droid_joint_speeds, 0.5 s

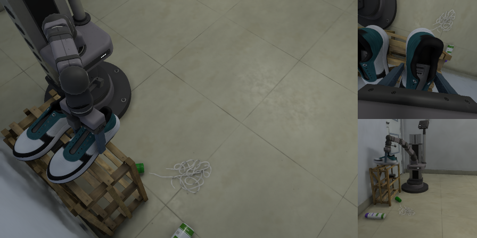R joints 22 41 40 -9 94 59, 540 -244 558, 2 -17 -98, 99 13 -1, 91. Torso joints 228. Camera 1027 -346 1409, -34 36 -87, 74 67 -1

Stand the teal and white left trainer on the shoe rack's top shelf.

[0.11, 0.08, 0.16, 0.00, -0.21, 0.15, 0.37, 0.000]
